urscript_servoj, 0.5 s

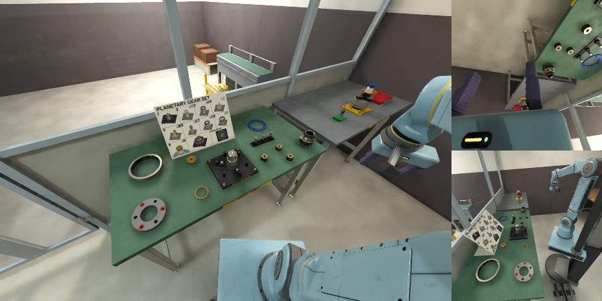R joints 23 -12 -16 118 -20 77 -36, 296 -192 356, 17 -2 -99, 42 91 5, 72. Torso joints 543. Base. Head 2 46. Camera 21 187 672, 70 2 -72, 3 -100 0
servoj([0.3932, -0.2128, -0.2824, 2.0579, -0.3507, 1.3521, -0.6257])
rq_move(0)
set_torso([0.543])
set_base([0.000, 0.000, 0.0000])
set_head([0.0280, 0.8007])

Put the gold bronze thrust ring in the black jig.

servoj([0.4780, -0.1373, 0.0451, 2.1129, -0.1068, 1.1607, -0.1903])
set_base([0.000, 0.000, 0.0002])
